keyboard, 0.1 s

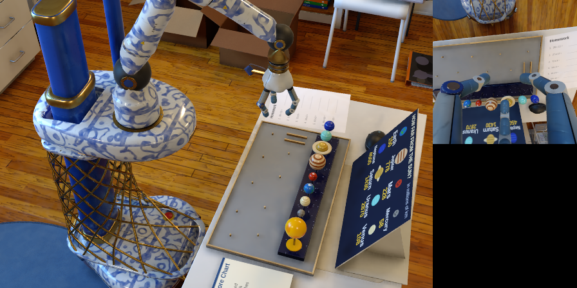R 150 1159 1368, 0 100 0, 82 0 58, 60, tips 0 -38 147, 33 19 147, -33 19 147. Camera 1378, -2 69 72, 100 3 0

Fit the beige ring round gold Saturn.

esc
